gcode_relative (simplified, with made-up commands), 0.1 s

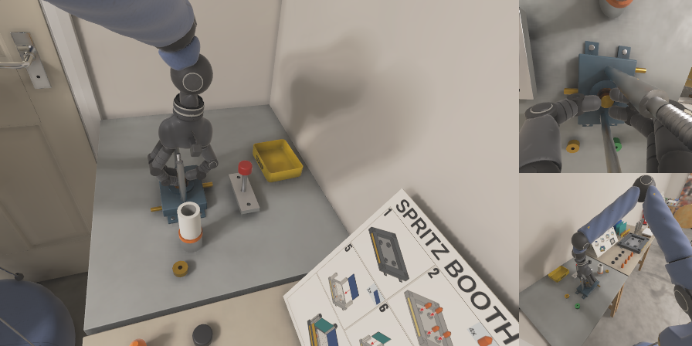R 542 -518 46, -12 9 -99, -79 60 15, 12, tips 0 -18 159, 15 15 160, -15 16 160. Base. Camera 168 -924 578, 65 35 -68, 54 -84 8

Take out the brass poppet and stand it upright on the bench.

G91 G1 X0.0 Y0.0 Z0.0 A0.0 B0.0 C0.0 S9.1
M100 (thumb) 0.0 2.1 -0.9
M100 (index) 0.0 -1.3 -0.8
M100 (middle) 0.0 -1.3 -0.7
